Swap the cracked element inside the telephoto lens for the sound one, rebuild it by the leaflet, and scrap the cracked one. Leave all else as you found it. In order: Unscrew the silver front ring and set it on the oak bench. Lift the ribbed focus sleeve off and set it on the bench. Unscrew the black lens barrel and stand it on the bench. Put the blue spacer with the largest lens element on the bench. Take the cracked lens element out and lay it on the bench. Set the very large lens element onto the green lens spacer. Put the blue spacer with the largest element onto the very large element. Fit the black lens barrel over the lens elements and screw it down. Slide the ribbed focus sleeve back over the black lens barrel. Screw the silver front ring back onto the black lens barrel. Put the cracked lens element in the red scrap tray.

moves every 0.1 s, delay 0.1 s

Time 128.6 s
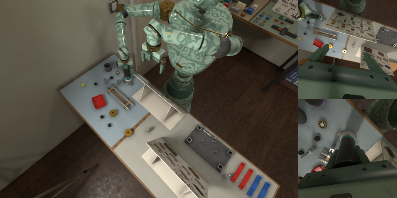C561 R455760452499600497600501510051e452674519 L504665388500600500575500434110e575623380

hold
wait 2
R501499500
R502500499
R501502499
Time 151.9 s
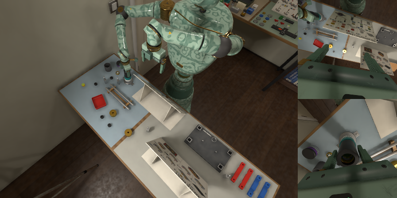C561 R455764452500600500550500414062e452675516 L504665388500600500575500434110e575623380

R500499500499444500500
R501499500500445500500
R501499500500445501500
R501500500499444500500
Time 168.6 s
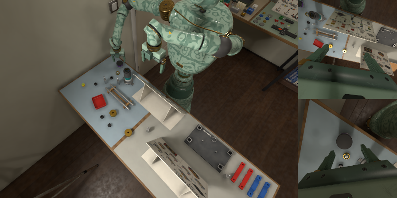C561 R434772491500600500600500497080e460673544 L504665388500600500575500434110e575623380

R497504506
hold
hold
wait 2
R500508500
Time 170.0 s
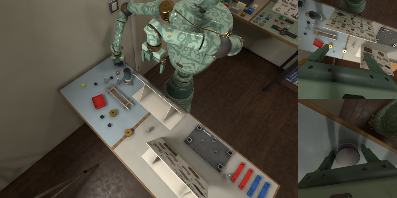C561 R433790494500600500600500493080e458681536 L504665388500600500575500434110e575623380

R501499500500500500460
R501500500500500500460
R500500500500500500460
R500500500500500500490
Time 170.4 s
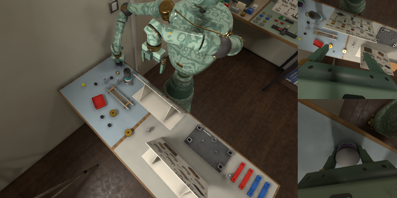C561 R433790494500600500600500493059e458681536 L504665388500600500575500434110e575623380

R500500500500500500490
R500500500500500500490
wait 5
R501489500
R501478500
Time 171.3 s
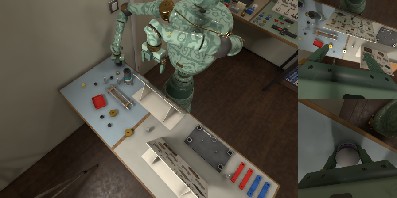C561 R433790493500600500600500493059e458681536 L504665388500600500575500434110e575623380

R500466500
R501459500
R501456499
R502457497
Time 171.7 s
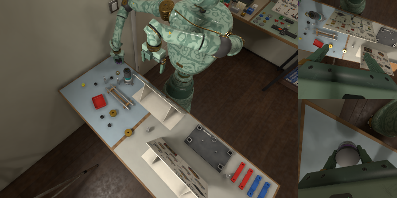C561 R433777494500600500600500493059e460674543 L504665388500600500575500434110e575623380

R506458490
R511462481
R517469470
R521476460500499499500
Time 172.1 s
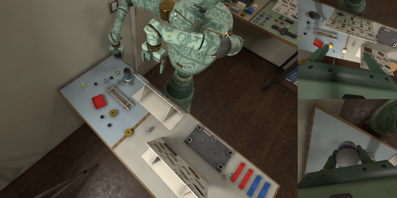C561 R435759489500600500600500492059e462669548 L504665388500600500575500434110e575623380

R523480456
R524482455e486499469
R524482455500499500500
R524482456
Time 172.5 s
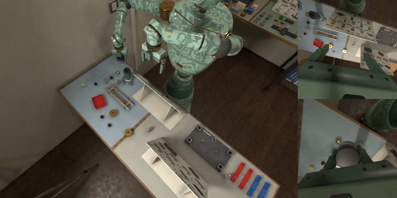C561 R445750471500600500600500493059e457670539 L504665388500600500575500434110e575623380

R522488461
R518495467500499500500
R511507479
R506515490
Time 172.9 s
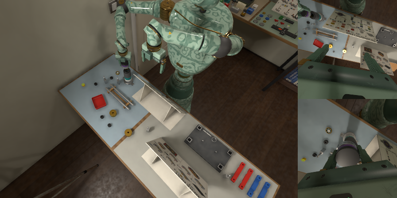C561 R454745454500600500600500495059e453670524 L504665387500600500575500434110e575623380

R502512498
R500504500
hold
hold
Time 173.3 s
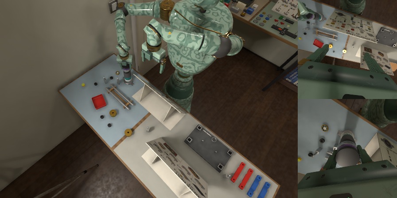C561 R455750451500600500600500495059e452672521 L504665388500600500575500434110e575623380

R501504501
R501509502
R501510501
R501509500
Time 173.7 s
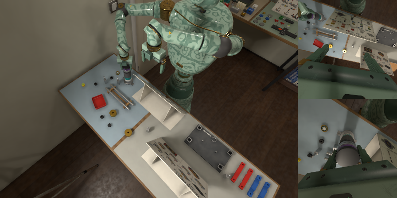C561 R455752452500600500600500495059e453673521 L504665388500600500575500434110e575623380

hold
hold
hold
R500500500500517500500
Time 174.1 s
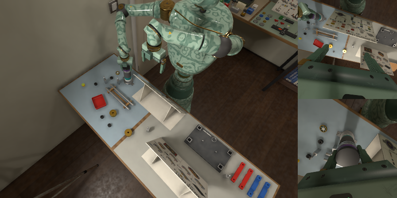C561 R456754452500600500600500495059e453674520 L504665388500600500575500434110e575623380

R500501500500535500500
R500501500501546500500
R500501500501552500500
R500501501501555500500e499495498
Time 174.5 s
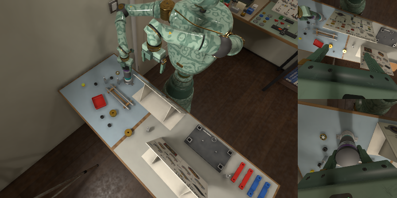C561 R456754451500600500589500454059e452673520 L504665388500600500575500434110e575623380

R500501501501556500500
R500501501501556500500
R500501501501556500500
R500501501502556500500
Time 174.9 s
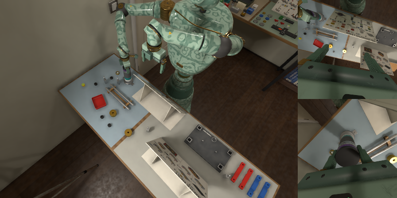C561 R456754451500600499526499403059e452672520 L504665387500600500575500434110e575623380

R500501501502555500500
R500501501502549499500
R500501501502541499500
R500501501501524499500
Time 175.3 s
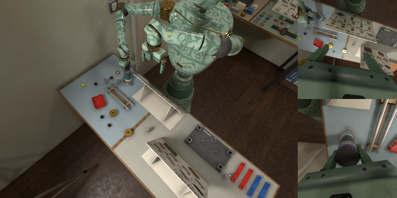C561 R456754451500600499449499414059e452671520 L504665388500600500575500434110e575623380

R500501501501509499500
hold
hold
R500501502501499499510
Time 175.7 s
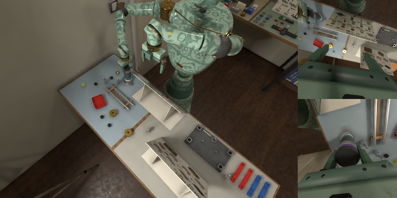C561 R456754451499600499431499427059e452671520 L504665388500600500575500434110e575623380

hold
hold
hold
R501499500500498500500
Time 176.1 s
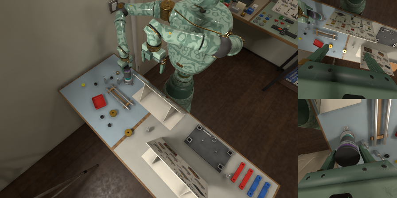C561 R455754452500600500432500427069e452671520 L504665388500600500575500434110e575623380

R501499500500488500500
R500500500500474500500
R500500500500460500500e500500498
R500499500499451500500
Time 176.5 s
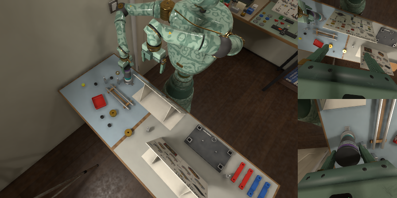C561 R456754452500600500447500415069e452672520 L504665388500600500575500434110e575623380

R501499500499446500500
R501500500499445500500
R500500500499445500500
R500499500499445500500
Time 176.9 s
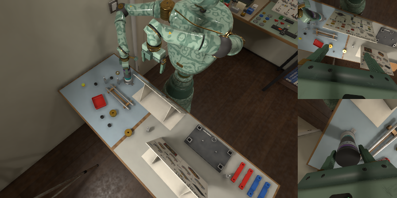C561 R456754452500600500522500402069e452673520 L504665388500600500575500434110e575623380

R500499501500445500500e500500500
R500500501500445500500
R500500500499446500500
R501500500499446500500
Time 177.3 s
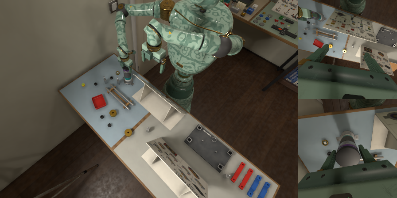C561 R455754452500600500586500449069e453673520 L504665388500600500575500434110e575623380

R501499500499445500500
R501499500499445500500
R500499500499445500500e500500500
R500500500499445500500
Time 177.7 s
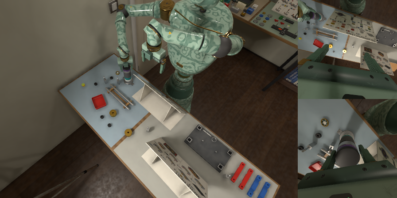C561 R456754452500600500596500528069e453675521 L504665388500600500575500434110e575623380

R500500500500445500500
R500499501500445500500
R501499501499445500500
R500500500499445500500
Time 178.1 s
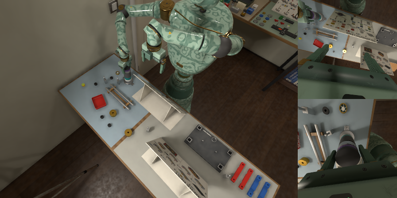C561 R456754452500600501544499590069e453675521 L504665388500600500575500434110e575623380

R500500500499445500500e500501501
R501500500499445500500
R500499500499446500500
R500499500499446500500
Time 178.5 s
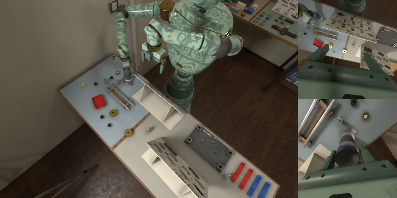C561 R456754452500600500464500593069e453676521 L504665388500600500575500434110e575623380

R500499500499445500500
R501500501499445500500e500499500
R501500501499445500500
R500499500499447500500
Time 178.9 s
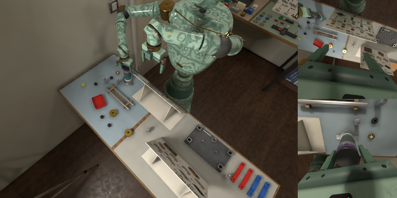C561 R456754452500600500408500538069e453677522 L504665388500600500575500434110e575623380

R500500500500455500500
R500500500500467500500
R501499500500482500500
R501499500500494500500
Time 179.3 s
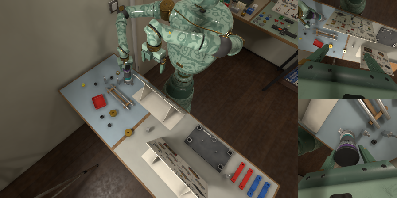C561 R455754452500600500404500473069e453678522 L504665388500600500575500434110e575623380

hold
R500500500500500500460
R500500500500500500460
R500500500500500500460
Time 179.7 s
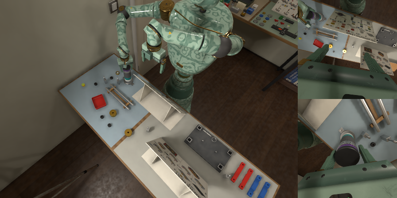C561 R456754452500600500405500468069e453678522 L504665388500600500575500434110e575623380

R500499500500500500490
R500499500500502500490
R500499500500513500490
R500500500500526500500
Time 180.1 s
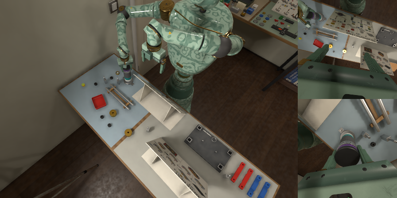C561 R456754452500600500404500471059e453678522 L504665388500600500575500434110e575623380

R500500500500540500500
R500500500500550500500
R500500500501554500500
R500500500501554500500e499496499
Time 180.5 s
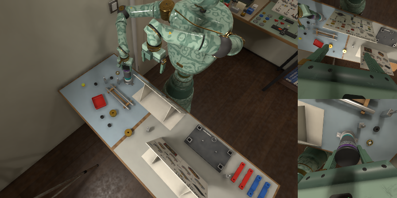C561 R456754451500600500405500533059e453678522 L504665388500600500575500434110e575623380

R500500501501555500500
R500500501501555500500
R500500501501555500500
R500500501502555500500
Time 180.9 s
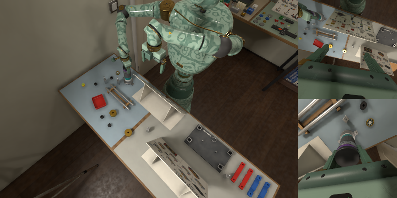C561 R456754451500600499459501591059e453677522 L504665387500600500575500434110e575623380

R500500501502555500500e498494496
R500500501502555500500
R500500501502555499500
R500500501502555499500
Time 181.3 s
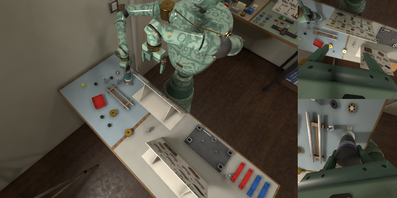C561 R456754451500600499539501592059e453675521 L504665387500600500575500434110e575623380

R500500501502555499500
R500500501502555499500
R500500501502555499500
R500500501502555499500
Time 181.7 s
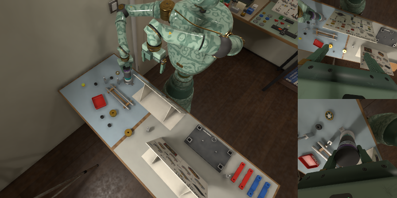C561 R456754451499600499594501534059e453675521 L504665387500600500575500434110e575623380

R501500501501555498500
R501500501501555498500
R501500501501555498500e499495498
R501500501501555499500
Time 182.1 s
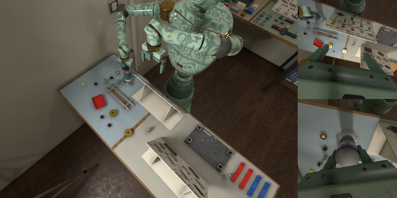C561 R455754451499600500589501454059e453674520 L504665387500600500575500434110e575623380

R501500501500555499500
R501500501500555499500
R501500501501555499500
R501500501500555500500
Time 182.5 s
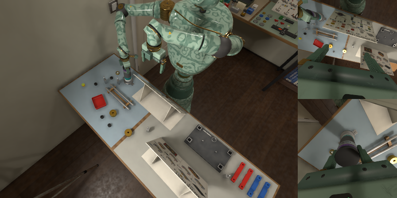C561 R455754451500600500527500404059e452673520 L504665387500600500575500434110e575623380

R501500501501555500500
R501500501501553500500e499495497
R501500501501544500500
R501500501501533499500
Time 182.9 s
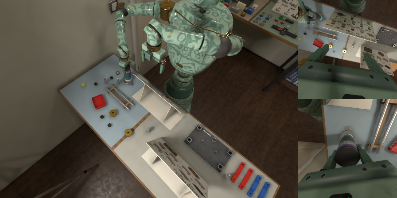C561 R455754451500600499450499413059e452671520 L504665388500600500575500434110e575623380

R501500501501519499500
hold
hold
hold
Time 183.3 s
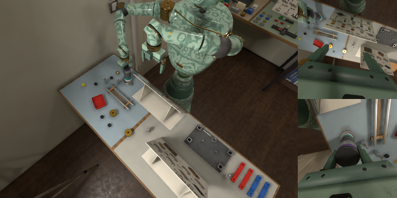C561 R455754451500600499432499427059e452671519 L504665388500600500575500434110e575623380

R501500501501500500510
hold
hold
hold
